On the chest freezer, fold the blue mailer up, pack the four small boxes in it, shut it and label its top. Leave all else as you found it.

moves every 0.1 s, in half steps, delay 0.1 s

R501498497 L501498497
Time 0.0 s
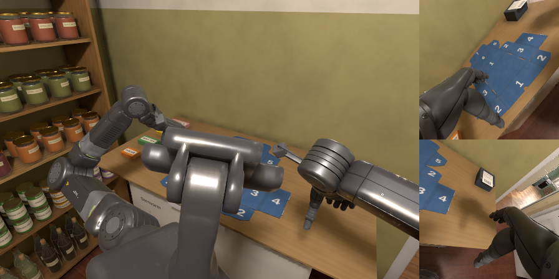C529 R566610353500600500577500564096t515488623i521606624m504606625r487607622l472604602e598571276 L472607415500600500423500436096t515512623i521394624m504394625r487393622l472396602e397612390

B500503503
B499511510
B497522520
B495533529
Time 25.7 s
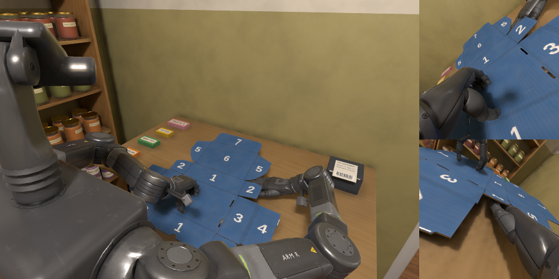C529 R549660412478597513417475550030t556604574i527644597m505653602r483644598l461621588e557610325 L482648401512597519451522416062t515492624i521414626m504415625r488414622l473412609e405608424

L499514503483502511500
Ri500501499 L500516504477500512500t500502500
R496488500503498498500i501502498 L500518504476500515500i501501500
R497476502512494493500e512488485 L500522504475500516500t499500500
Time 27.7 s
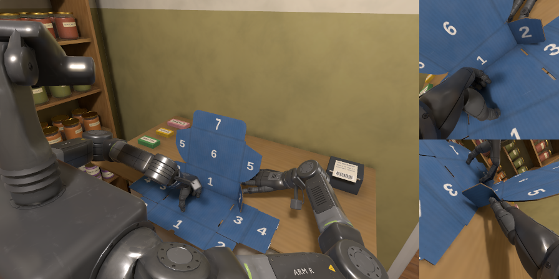C529 R545651411488594531411476539030t556604573i528646594m505654602r483644598l461620588e561608314 L483649402500600500450500414064t515492625i522413625m504413625r488414622l473412609e404606425

R510536515478504514500i500499501 L493520497t501488499i499507500m500504500
R508532509482504509500i500498502 Lt501485499i499508500
R518526496487504506500t501499500 Lt501487499
R533516482490502504500t501500500i499499501 Lt501493500i499506500
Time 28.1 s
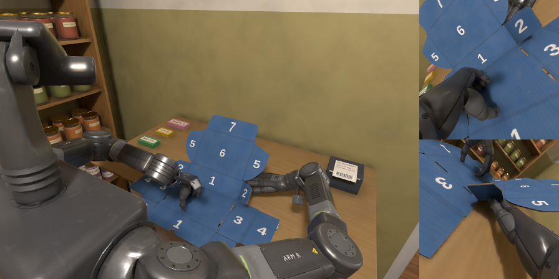C529 R547657414481596519414474545030t555604574i528644596m505654602r483644598l461620588e557609324 L483649403501600499449500414060t515488624i521414625m504413625r488414622l473412609e404606425

R552510470494502501500 Lt500499500i500505500
R560506465 Lt500502500i500503500m500502500
R555504468498500501500t499500500 Lt500503500i500502500
R543502475498500501500 Lt500504500
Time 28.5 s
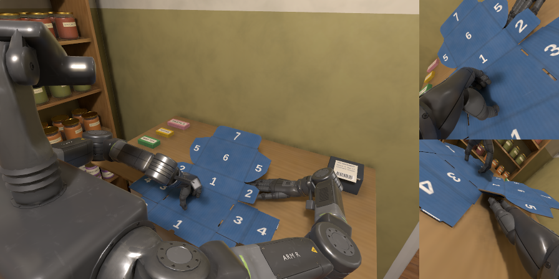C529 R557660408479597515415475547030t556604574i527643596m505654602r483644598l461620588e557609325 L483649403501600499450500414055t515485624i521415625m504414624r488414622l473412609e404606425

R522500486 Lt500505501m500501501
R508498495 Li500501501
hold
Lt500506500
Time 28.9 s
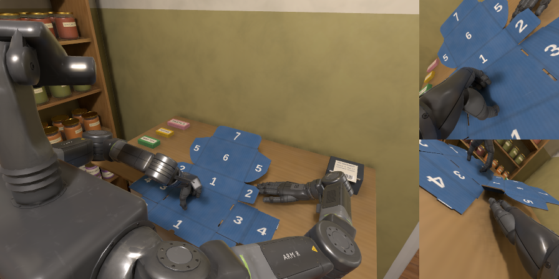C529 R562660405478597514416474547030t555604574i527643596m505654602r483644598l461621588e557609325 L483649403501600499450500414055t515485624i521415625m504414625r488414622l473412609e404606425

R497498499
hold
Re505492497 Li500500499
R503490498511504488500
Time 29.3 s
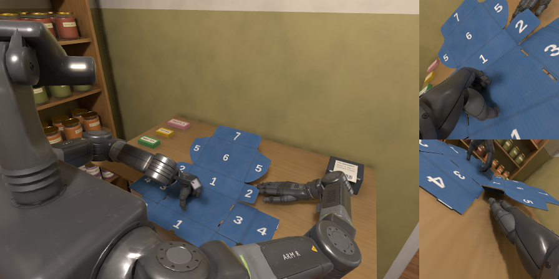C529 R561660405478597514416474547030t555604574i527643596m505654602r483644598l461621588e557609326 L483649403501600500450500414058t515488624i521415626m504414625r488414622l473412609e404606425

R508476495524508474500
R504462483521508466500
R493454474506506468500 Li500500501m500500501
R483454468493506474500
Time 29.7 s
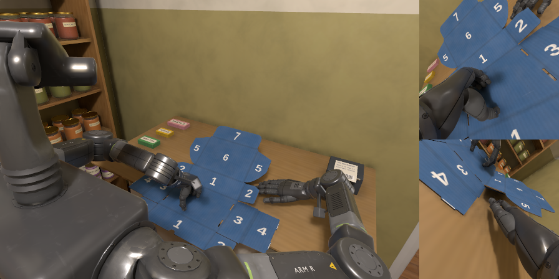C529 R563656404496597525414484548030t555604574i527643596m505654602r483644598l461621588e562607313 L483649403501600499450500414059t515488624i521415625m504414624r488414622l473412609e404607425

R480454468488506477500
R477456467486504481500
R473458468484504482500
R470460467484504482500i500500501
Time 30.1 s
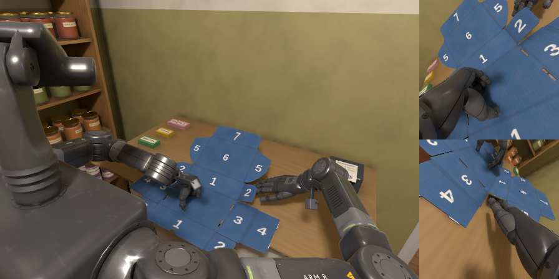C529 R561648398510598518414499552030t555604574i527643597m505654602r483644598l461621588e566600304 L483649403501600500450500414059t515488624i521414625m504414625r488414622l473412609e404607425

R468458468485504483500
R466460472487504482500
R461460482490504480500i500499501
R455462493492504476500i501501498
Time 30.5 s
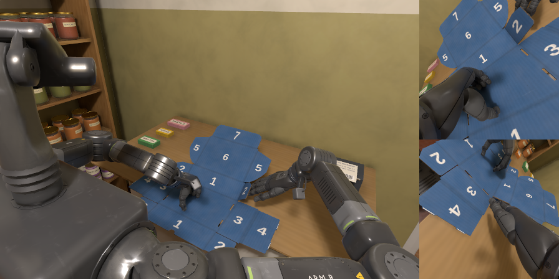C529 R555640391524597507417517554029t555604574i526643598m504653603r483644598l461621588e567594301 L483649403501600500450500414059t515488624i521414625m504414625r488414622l473412609e404607425

R449464501495504473500i500501498e501468521
R444468509500506469500i500501499e497474530
R441474511504508465500m501502498e496478535
R440484514507510462500m501502497l500499500
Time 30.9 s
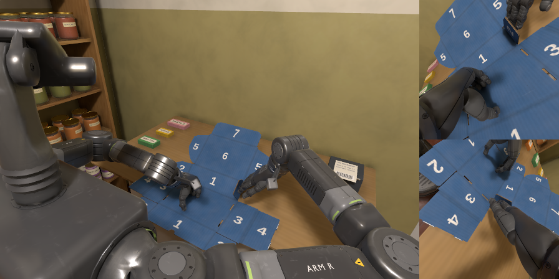C529 R546633391543590503425534557029t555604574i527644596m504652604r483644598l461621588e567589305 L483649403501600500450500414059t515488624i521414625m504414625r488414622l473412609e404607425

R441494518510510459500m501502497
R446506527512510462500m501502497
R452516532512510467500l499504495
R468516525508508479500
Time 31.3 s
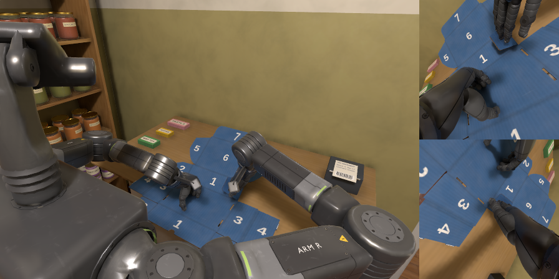C529 R537632394563577505438547563029t555604574i527644597m505653602r483644598l461618591e565587315 L483649403501600500450500414059t515488624i521414625m504414625r488414622l473412609e404607425

hold
R504494495499498503500
R515486483496494512500
R535484476491490527500
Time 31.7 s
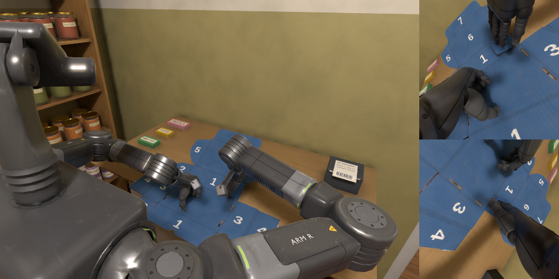C529 R534633397569572505443549566030t555604574i527644597m505654601r483644598l461621588e563588321 L483649403501600500449500414059t515488624i521414625m504414625r488414622l473412609e404607425

R553488472487488539500
R567500475487488548500
R568512481490488549500m500499501
R567524486494490544500
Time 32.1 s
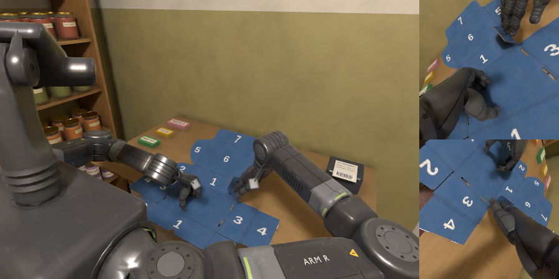C529 R544633391547588504427537558030t555604574i527644597m505654600r483644598l461621588e567588308 L483649403501600500450500414059t515488624i521414625m504414625r488414622l473412609e404607425

R564532489498492539500
R559528470496496535500
R557518448489498535500e503506463
R546508441486498530500
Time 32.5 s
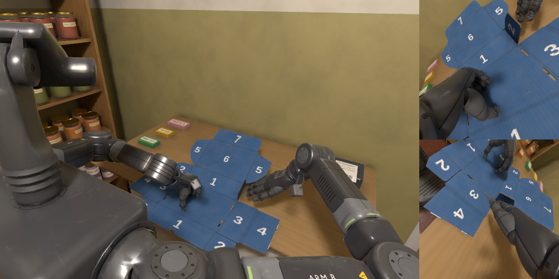C529 R555639387522598503417517553030t555604574i527644597m505653601r483644598l461621588e567592300 L483649403501600500450500414059t515488624i521414625m504414625r488414622l473412609e404607425

R533502451486498523500
R517502471491498513500
R506500487496500505500
hold
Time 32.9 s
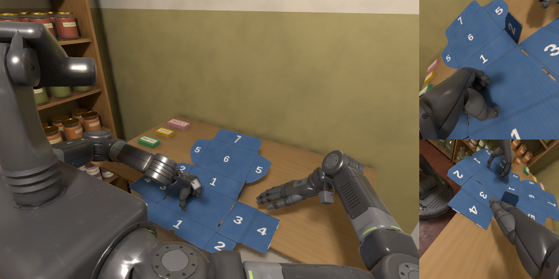C529 R561640378508600496415509551030t555604574i527644597m505653601r483644598l461621588e568592295 L483649403501600500450500414059t515488624i521414625m504414625r488414622l473412609e404607425

hold
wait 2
Rl500499500
R498500504
hold
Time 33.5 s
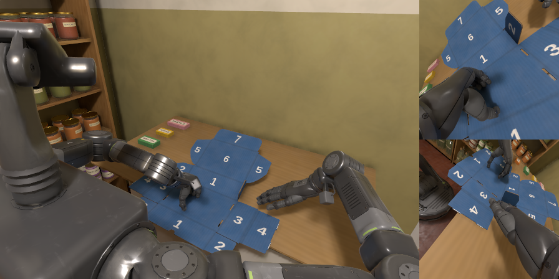C529 R561640378508600496415509552030t555604574i527644597m505653601r483644598l461620589e568592295 L483649403501600500450500414059t515488624i521414625m504414625r488414622l473412609e404607425

Rl499504495
hold
hold
R483506461501500502500
